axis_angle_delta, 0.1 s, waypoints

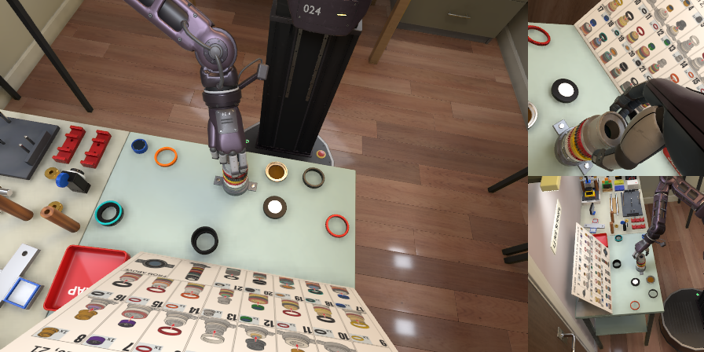R 426 -134 124, -1 -1 -100, 94 35 -1, 49, tips 13 8 104, 20 70 106, 5 70 106, -8 34 55, -19 33 49. Base. Camera 712 -69 621, -46 0 -89, -16 98 8

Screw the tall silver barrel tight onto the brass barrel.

position: 0.2 0.0 0.1; rotation: 0.01 -0.01 1.00 31.4; gripper: 4.8; thumb: -0.1 0.1 0.0; index: 0.0 0.0 0.0; middle: 0.0 0.1 0.0; ring: 0.0 0.0 0.1; little: 0.0 0.0 0.0
